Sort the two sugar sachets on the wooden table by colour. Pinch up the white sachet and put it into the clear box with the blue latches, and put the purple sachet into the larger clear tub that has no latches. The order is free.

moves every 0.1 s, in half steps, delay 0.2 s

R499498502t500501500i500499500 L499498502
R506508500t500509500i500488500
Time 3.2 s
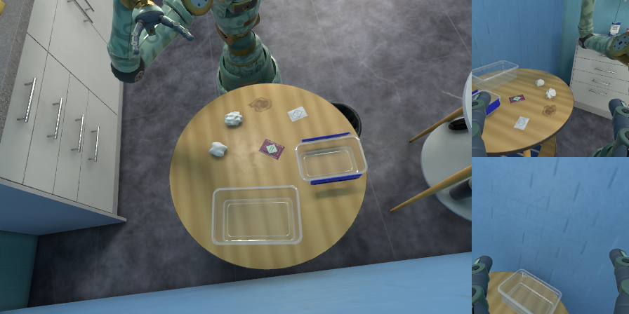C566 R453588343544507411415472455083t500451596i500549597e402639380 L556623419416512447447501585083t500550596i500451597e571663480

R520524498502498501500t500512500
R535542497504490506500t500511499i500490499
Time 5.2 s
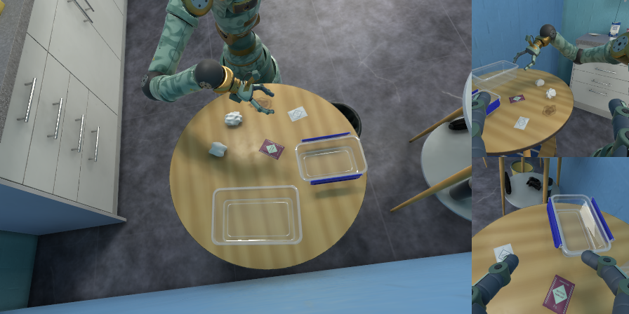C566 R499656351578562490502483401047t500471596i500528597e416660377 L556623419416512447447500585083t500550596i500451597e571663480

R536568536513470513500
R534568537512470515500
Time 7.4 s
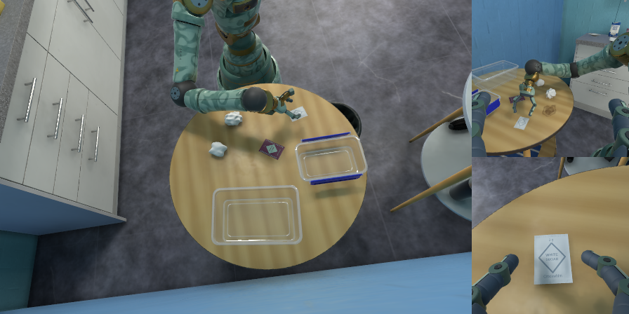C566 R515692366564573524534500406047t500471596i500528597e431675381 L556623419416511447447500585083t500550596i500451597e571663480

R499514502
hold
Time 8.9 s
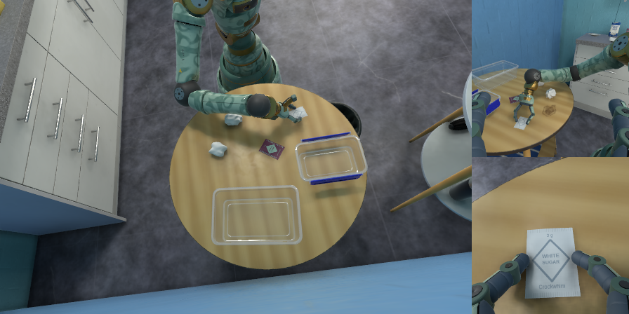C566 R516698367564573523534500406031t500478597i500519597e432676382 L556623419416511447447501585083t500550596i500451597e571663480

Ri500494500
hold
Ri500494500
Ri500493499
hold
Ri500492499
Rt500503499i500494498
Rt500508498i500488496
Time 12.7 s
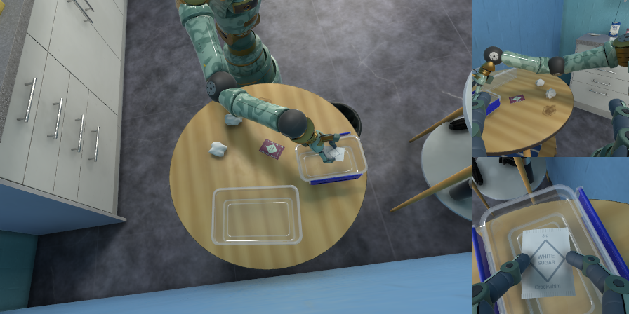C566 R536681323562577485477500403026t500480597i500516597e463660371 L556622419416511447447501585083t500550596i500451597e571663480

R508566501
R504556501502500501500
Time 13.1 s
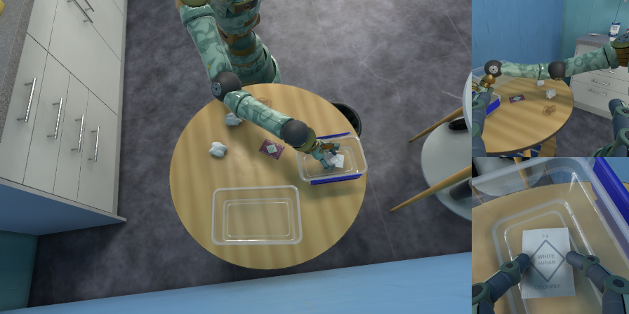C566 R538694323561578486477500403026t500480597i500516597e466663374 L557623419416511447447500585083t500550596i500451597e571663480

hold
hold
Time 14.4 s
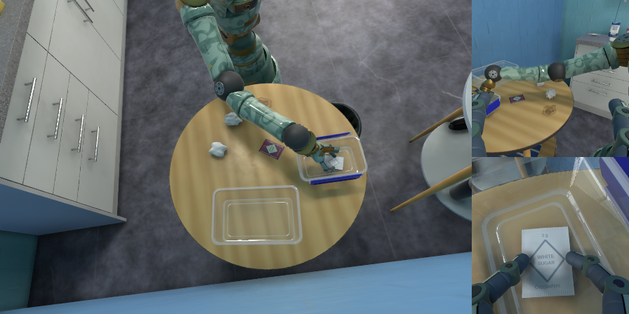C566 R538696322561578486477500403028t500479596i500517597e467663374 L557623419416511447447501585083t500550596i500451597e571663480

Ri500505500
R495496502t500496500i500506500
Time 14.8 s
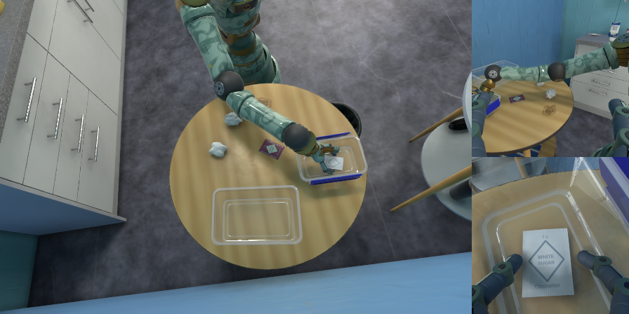C566 R538696322561578486477500403041t500474596i500525597e467663374 L557623419416511447447501585083t500550596i500451597e571663480

R473446510499510496500
R458436517499514496500
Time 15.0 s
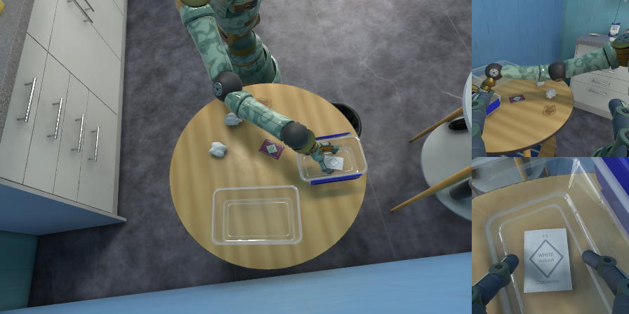C566 R537693323561577485476500403050t500469596i500530597e466663374 L557623419416511447447500585083t500550596i500451597e571663480

R439438523498518495500e427508492
R424452531498520495500
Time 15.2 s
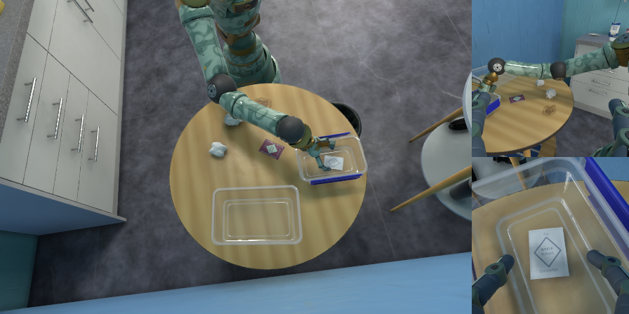C566 R534687324562576482472500404054t500467596i500532597e462664373 L557623419416511447447501585083t500550596i500451597e571663480

R416476537499518496500
R413496538498518495500
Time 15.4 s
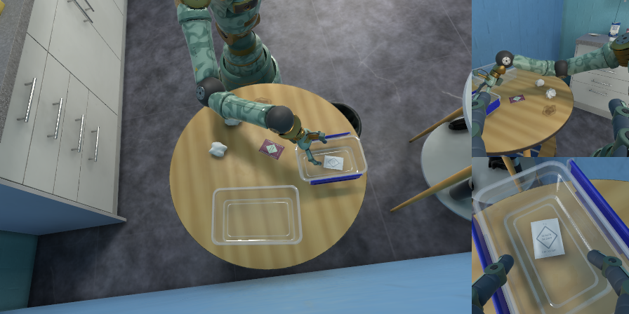C566 R527681326562575476465499406055t500467596i500533597e453665372 L556622419416511447447501585083t500550596i500451597e571663480

R412512540498518495500
R412520540498516495500
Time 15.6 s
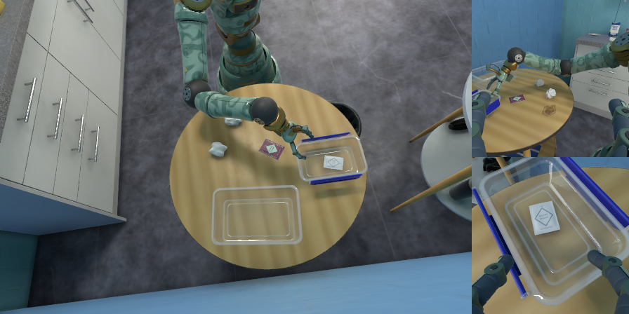C566 R515679331561573470457500410055t500467596i500533597e437668374 L556623419416511447447500585083t500550596i500451597e571663480

R416520537499510497500
R423518535501504498500
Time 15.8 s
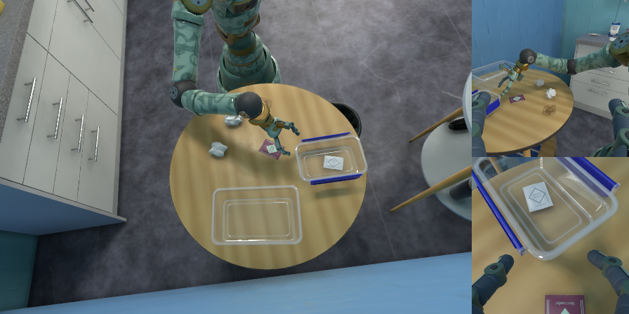C566 R505681335560572466451500413055t500467596i500533597e426669378 L556622419416511447447501585083t500550596i500451597e571663480

R438514527
R455506520
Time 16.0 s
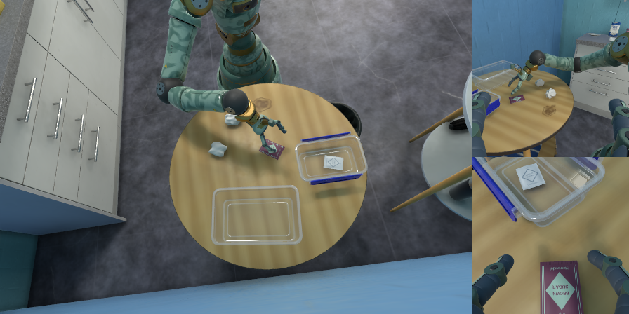C566 R496683338560572465450500414055t500467596i500533597e416668382 L556622419416512447447501585083t500550596i500451597e571663480

R477502511
R492500504
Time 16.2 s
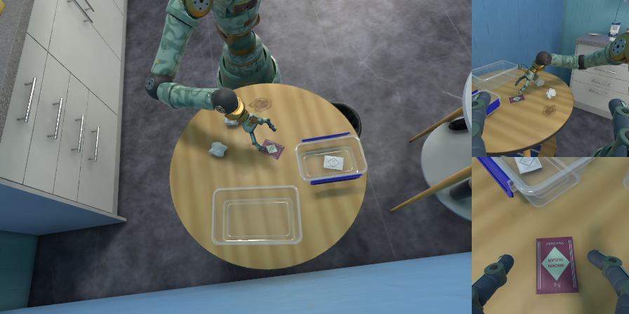C566 R491684340561572465450500414055t500467596i500533597e410665384 L556622419416512447447501585083t500550596i500451597e571663480

hold
hold
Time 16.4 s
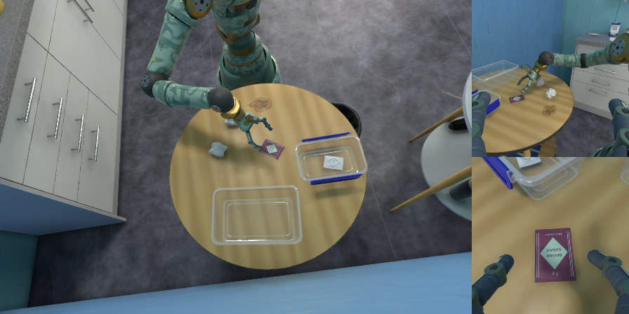C566 R491685341561572465450500414055t500467596i500533597e409665385 L556623419416512447447500585083t500550596i500451597e571663480

hold
hold
R499500502
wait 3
R507516498
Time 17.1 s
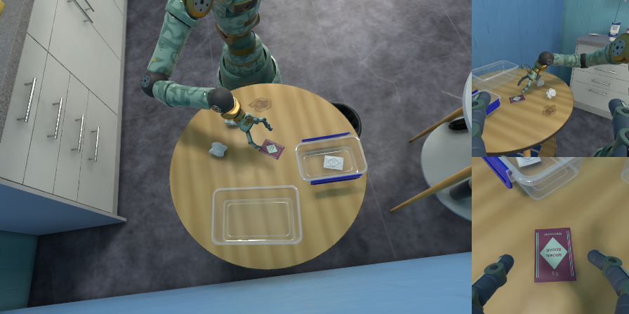C566 R491685341561572465450500414055t500467596i500533597e409665385 L556622419416512447447501585083t500550596i500451597e571663480

R513534494
R514546490
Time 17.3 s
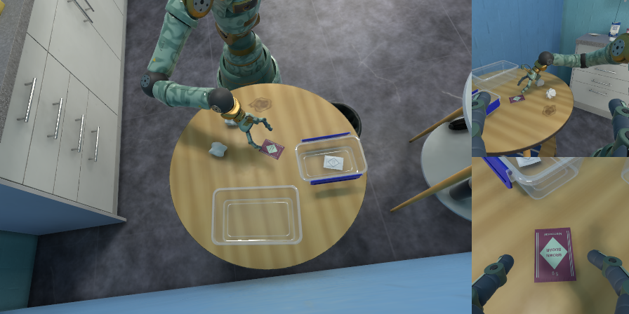C566 R491686340561572465450501414055t500467596i500533597e410666385 L556622419416512447447501585083t500550596i500451597e571663480

R514550490
R510540495
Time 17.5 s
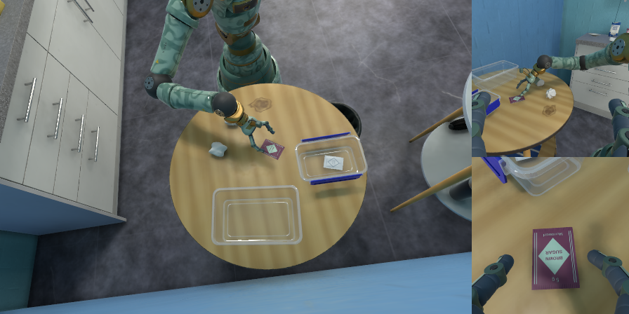C566 R493691339561572465450500414055t500467596i500533597e412669385 L556623419416512447447500585083t500550596i500451597e571663480

R504526499
R499512502
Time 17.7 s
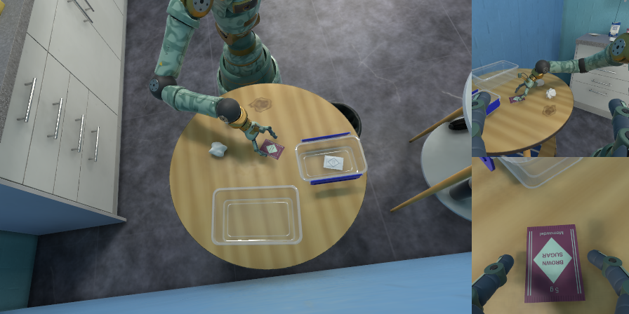C566 R494696338561572465450501414055t500467596i500533597e414670386 L556623419416512447447500585083t500550596i500451597e571663480

hold
hold
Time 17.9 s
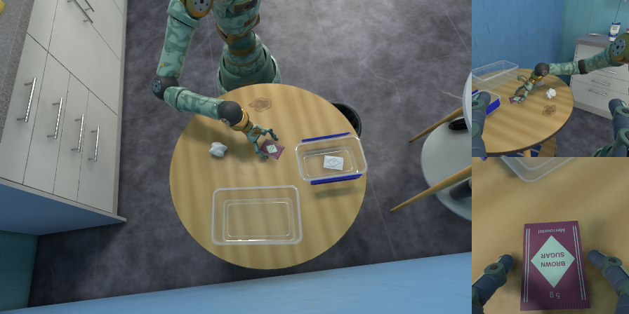C566 R494698338561571465450500413055t500467596i500533597e415672386 L556622419416512447447501585083t500550596i500451597e571663480

Rt500506500i500495500
hold
Ri500495500
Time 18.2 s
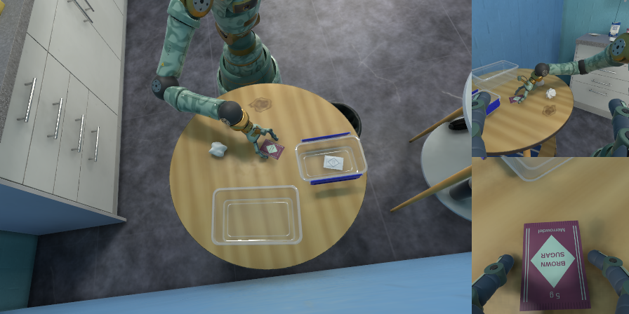C566 R494698338561571465450500413055t500467596i500533597e415672386 L556623419416512447447501585083t500550596i500451597e571663480

Ri500495500
Ri500494500
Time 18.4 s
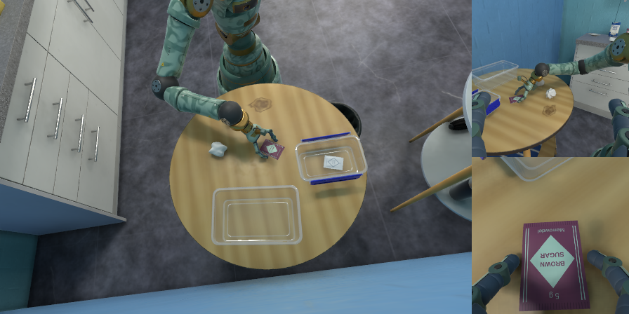C566 R494698338560571465450500414047t500473596i500530596e415672386 L556623419416512447447501585083t500550596i500451597e571663480

Rt500504500
R499502502500500500500t500505500i500500501
hold
Rt500505500
Rt500505500
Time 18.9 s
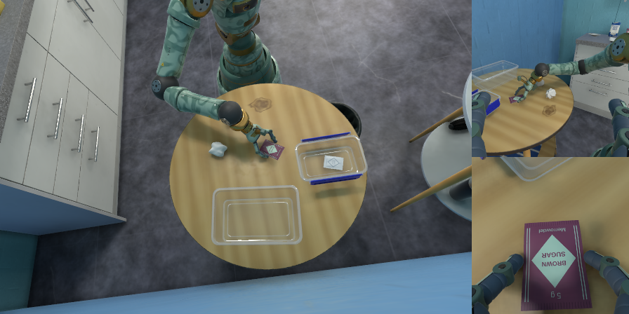C566 R494698338561571465450500413044t500475596i500530597e415672386 L556622419416512447447501585083t500550596i500451597e571663480

Rt500505500
Rt500505500
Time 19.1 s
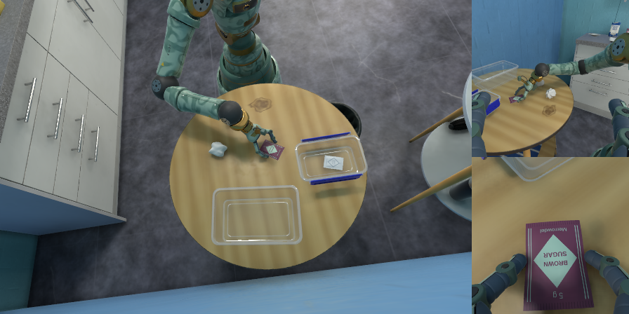C566 R495698338561571465450500413041t500479596i500531597e415672386 L556623419416511447447501585083t500550596i500451597e571663480

Rt500505500
R497502501t500505500
Rt500506500
Rt500506500
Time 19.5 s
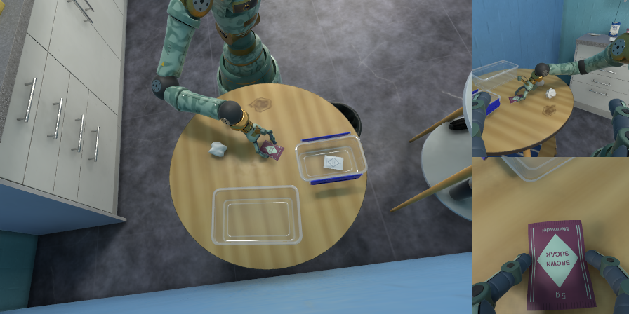C566 R495698338561571465450500413038t500483597i500531597e415672386 L556623419416511447447501585083t500550596i500451597e571663480

Rt500506500
Rt500507499
Rt500507499i500501499
Rt500507499
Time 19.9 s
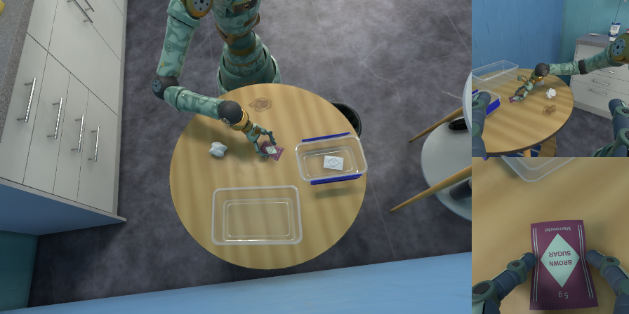C566 R495698339561571465450500413036t500485597i500531597e415672386 L556623419416511447447501585083t500550596i500451597e571663480

Rt500506500i500501500
Rt500506499
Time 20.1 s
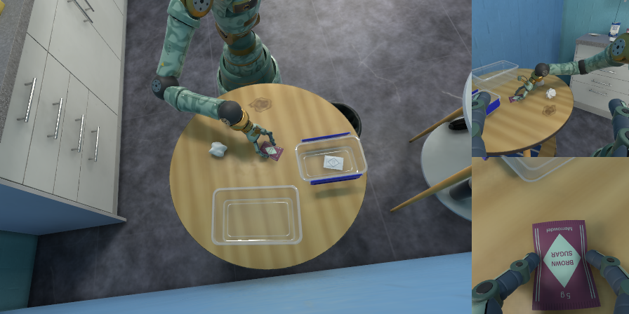C566 R495698338561571465450500413034t500488597i500532597e415672386 L556623419416511447447501585083t500550596i500451597e571663480

Rt500506499
Rt500507499
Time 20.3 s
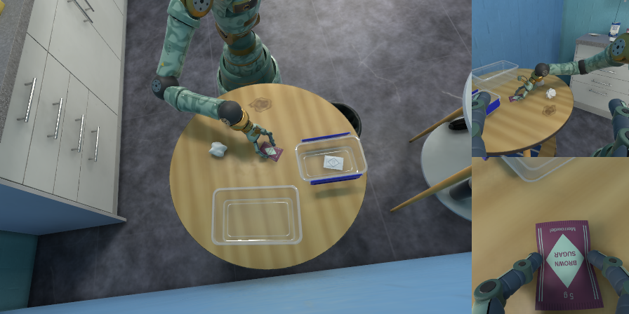C566 R495698339561571465450500413033t500490597i500533597e415672386 L556623419416511447447501585083t500550596i500451597e571663480

hold
Rt500506500
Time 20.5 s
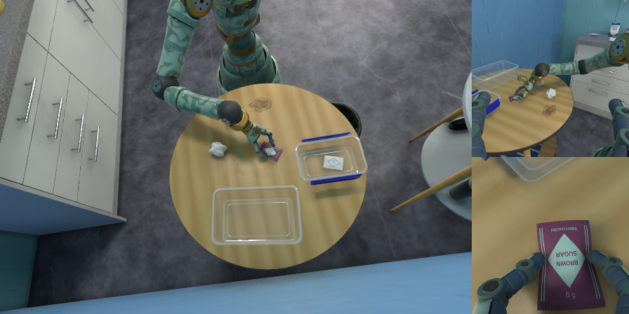C566 R495698338561571465450500413030t500492597i500533597e415672386 L556623419416511447447501585083t500550596i500451597e571663480

Rt500506500i500500499
Rt500507499
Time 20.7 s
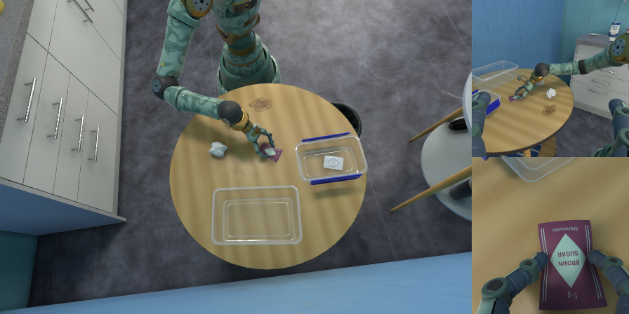C566 R495698338561571465450500413029t500493597i500533597e415672386 L556623419416511447447501585083t500550596i500451597e571663480

Rt500507499
Rt500506497i500492501
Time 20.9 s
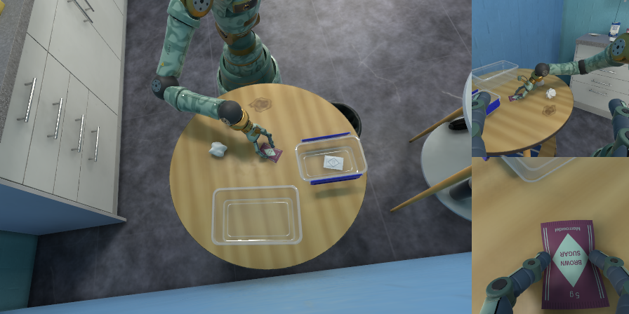C566 R495697339561571465450500413027t500496598i500534596e414672386 L556623419416511447447501585083t500550596i500451597e571663480

Rt500509495i500484500
Rt500512493i500478498
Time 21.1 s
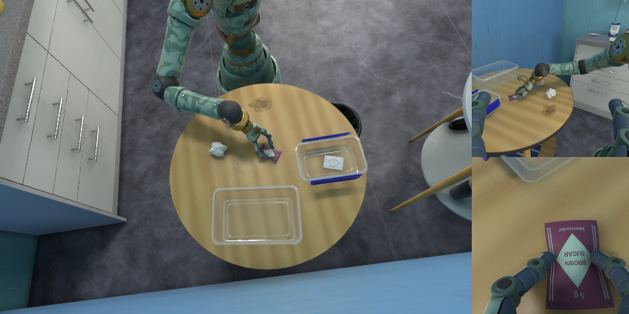C566 R495698338561571465450500413024t500499597i500533596e415672386 L557623419416511447447501585083t500550596i500451597e571663479

hold
Rt500507497i500484497
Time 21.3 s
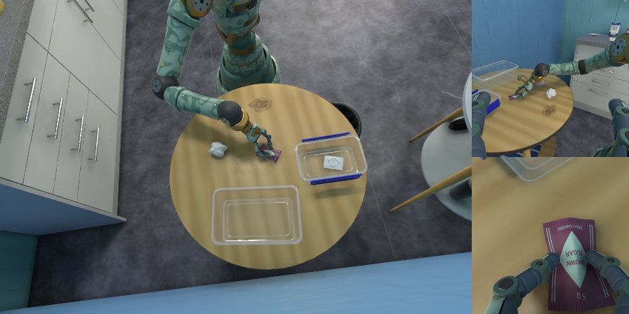C566 R494698338561571465450500413010t500506593i500526596e414672386 L556623419416512447447500585083t500550596i500451597e571663479

Ri500486497
hold
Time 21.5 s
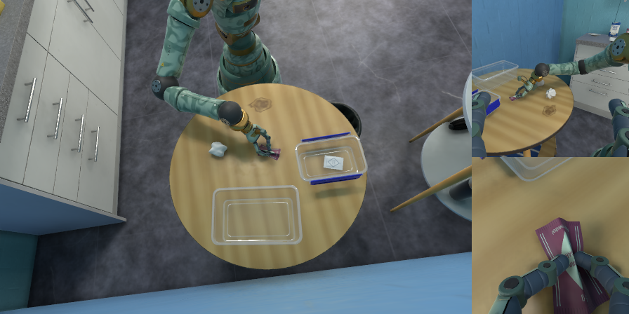C566 R494698338561571465450500413003t500508592i500522596e414672386 L556622419416512447447501585083t500550596i500451597e571663480

Ri500486497
hold
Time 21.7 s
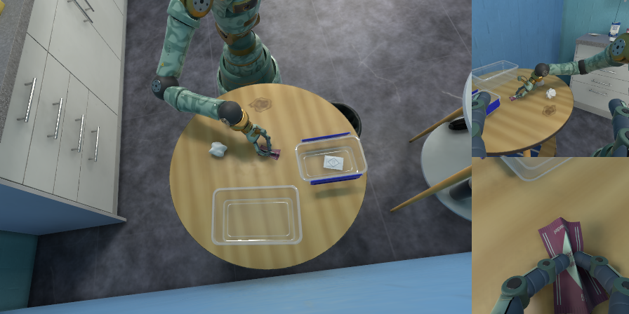C566 R494698338561571465450500413003t500508594i500521596e414672386 L556622419416512447447501585083t500550596i500451597e571663480

R499500502i500486496
R498492499
R497480497
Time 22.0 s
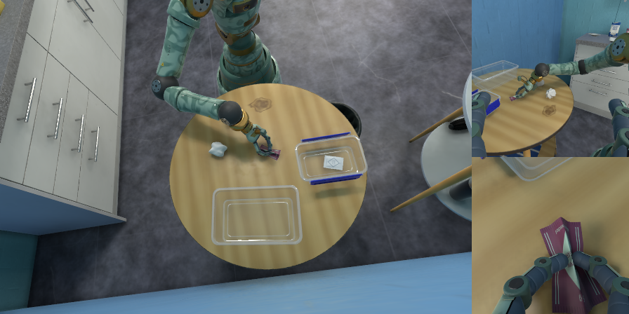C566 R494698338560571465450500413003t500507594i500521596e415672386 L556622419416512447447501585083t500550596i500451597e571663480

R497466490t500504497i500489497
R494454481t500501499i500495499
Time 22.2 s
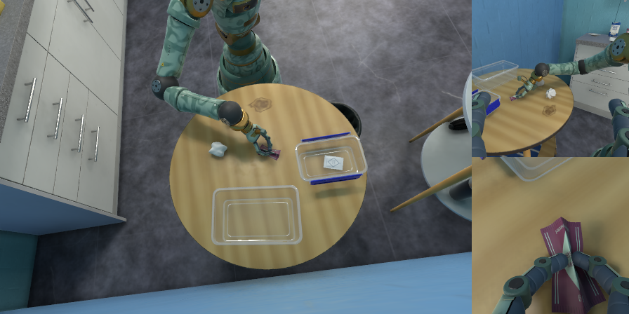C566 R494697338560572465450500413002t500507594i500520596e414671386 L556623419416512447447500585083t500550596i500451597e571663480

R490442467500502500500i500497500
R487434453t500501500
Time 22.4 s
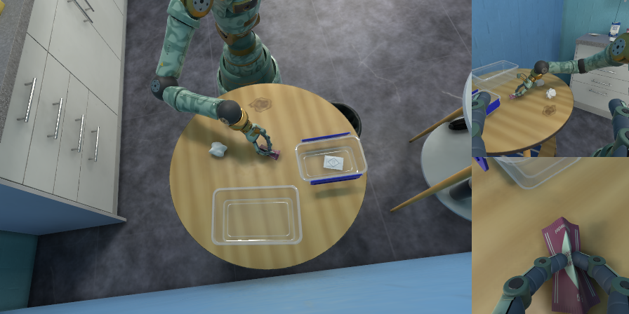C566 R494693336560572465450500413002t500507594i500520596e415669384 L556622419416512447447500585083t500550596i500451597e571663480

R482434441t500502499
R479438432
